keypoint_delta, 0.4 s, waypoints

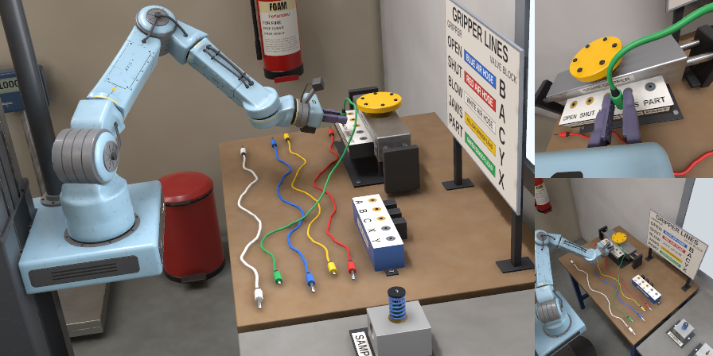R 96 727 1809, 94 31 14, 10 12 -99, 13. Camera 870, -5 43 90, 99 11 0

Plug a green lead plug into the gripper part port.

R510513489507488477503480502
